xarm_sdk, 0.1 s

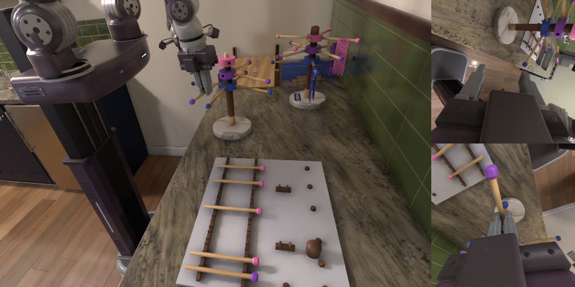R 385 -74 234, 9 12 -99, -95 32 -5, 8. L 257 266 203, 37 -67 -64, 12 -66 75, 66. Base. Camera 537 -739 508, -18 80 -57, 98 14 -11
right.set_servo_cartesian([384.7, -74.2, 234.3, -177.4, 8.0, -108.3])
right.set_gripper_position(70)
left.set_servo_cartesian([257.4, 266.0, 203.2, 130.8, -9.6, 21.2])
left.set_gripper_position(597)
base.move(0.0, 0.0, 0.0)

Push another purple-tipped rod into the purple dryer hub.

right.set_servo_cartesian([383.5, -30.4, 233.6, -179.3, 10.7, -116.1])
right.set_gripper_position(0)
left.set_servo_cartesian([257.4, 266.2, 203.2, 130.8, -9.6, 21.2])
base.move(0.1, 0.1, 0.0)
